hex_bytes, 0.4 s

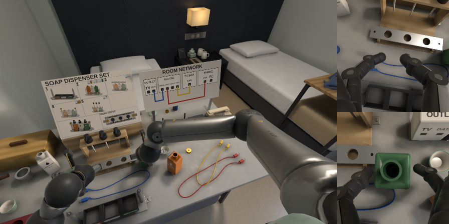R -115 660 429, -22 82 52, 92 0 39, 65, tips 0 -42 145, 23 92 138, 0 41 146, -23 92 138. L -312 576 293, -26 76 60, 91 -2 42, 22, tips 0 21 145, 23 -102 130, 0 -19 147, -23 -102 130. Base. Camera 1542, 0 68 74, 100 0 0

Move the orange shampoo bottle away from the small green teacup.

8238047C980080080078A8008008008008497C08008008008008497C0800800800800800800D2D800800800800800800800800800800800800800800800
